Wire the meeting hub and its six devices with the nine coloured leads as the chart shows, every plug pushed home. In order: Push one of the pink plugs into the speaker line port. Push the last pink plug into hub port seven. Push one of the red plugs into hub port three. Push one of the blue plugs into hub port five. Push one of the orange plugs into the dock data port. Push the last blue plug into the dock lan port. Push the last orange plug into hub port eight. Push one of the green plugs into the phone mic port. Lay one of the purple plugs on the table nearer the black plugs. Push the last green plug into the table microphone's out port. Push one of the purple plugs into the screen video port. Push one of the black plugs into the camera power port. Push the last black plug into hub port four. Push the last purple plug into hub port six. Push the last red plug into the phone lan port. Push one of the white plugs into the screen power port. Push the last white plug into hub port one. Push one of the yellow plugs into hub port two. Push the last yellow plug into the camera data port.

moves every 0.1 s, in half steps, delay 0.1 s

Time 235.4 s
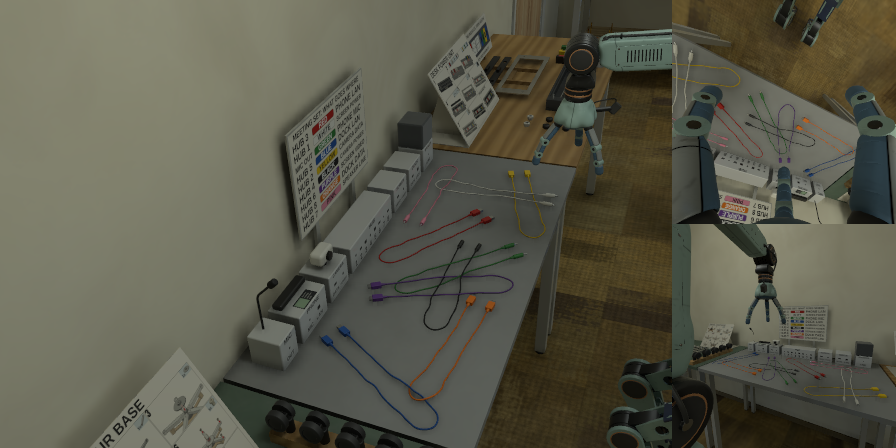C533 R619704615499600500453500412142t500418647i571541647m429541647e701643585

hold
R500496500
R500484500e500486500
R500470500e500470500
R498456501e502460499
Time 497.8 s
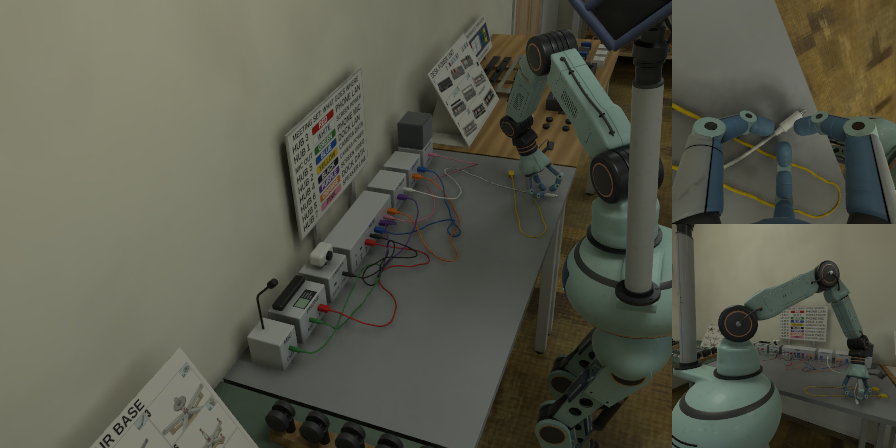C533 R636791714538591485511479403025t500480633i518510633m483510633e620663674

R502512499t500504500i495497500m504497500
R500510500
R498506501t500504500i495497500m504498500
R498506501t500504500i495497500m505498500
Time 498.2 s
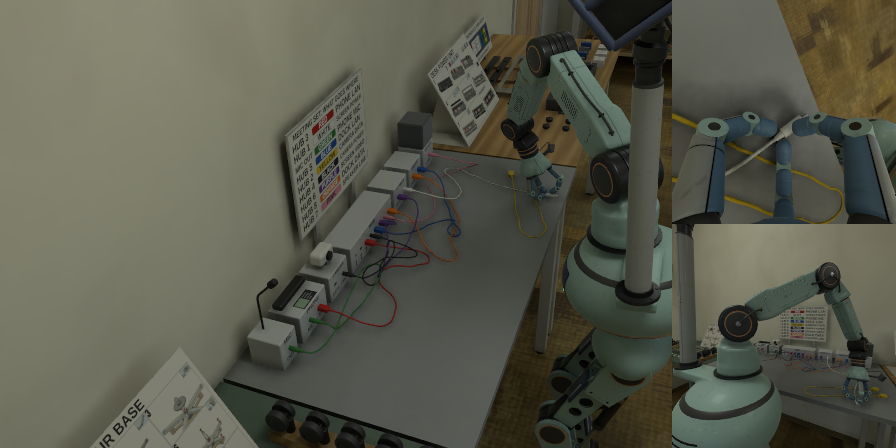C533 R637792714538591485511480403018t500483633i516509633m486508633e620664674

Rt500504500m504498500
R500508500t500504500i495497499m504497500
Rt500504500i494497499m500499500
Rt500505500
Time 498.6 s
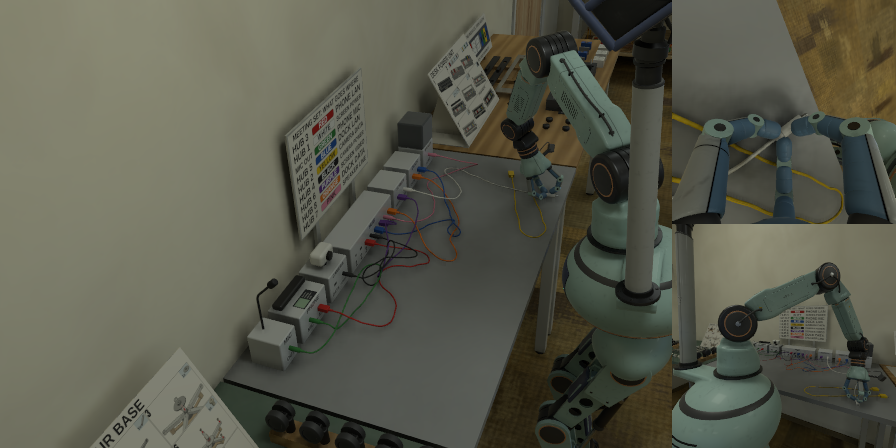C533 R637792714538591485512479403011t500488633i515508632m489506633e620664674

R498508501t500505500i499500500m500500499
Rt500501499i498499499m503498498
R499506498t500504496i494496496m509495494
R499498498t500507493i489493493m513492491
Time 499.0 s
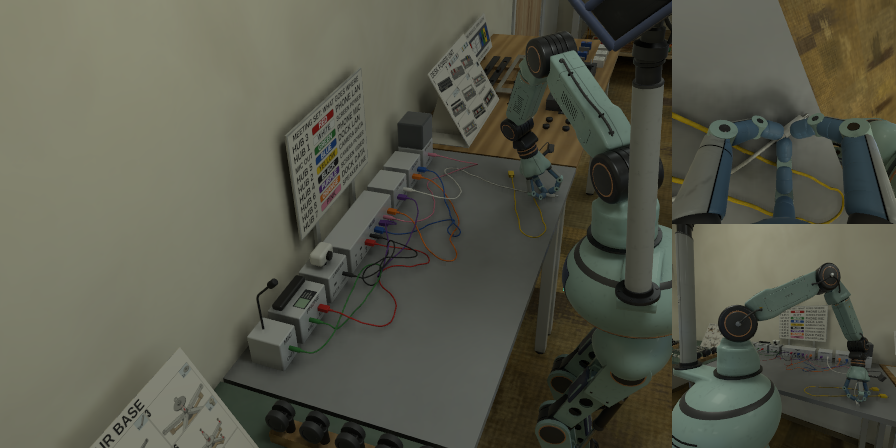C533 R637793714538591485512480403009t500490633i513507630m490506632e620664674

R500490500t500509492i488493493m513492489
R500482500t500508494i493496497m511493491
R500480500t500506496i497499500m508493493
R500478500
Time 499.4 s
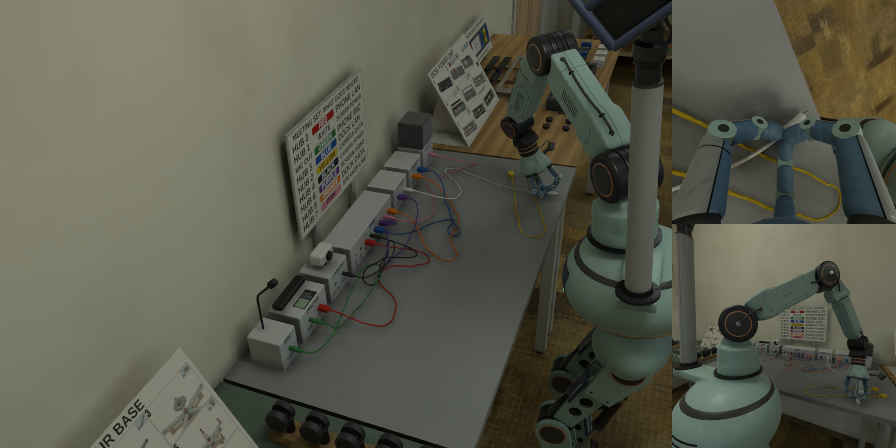C533 R637790714538591485511480403002t500491632i506504627m492506632e620662673

R500478500t500507496m509493493
R500480500
R500484500
R500490500
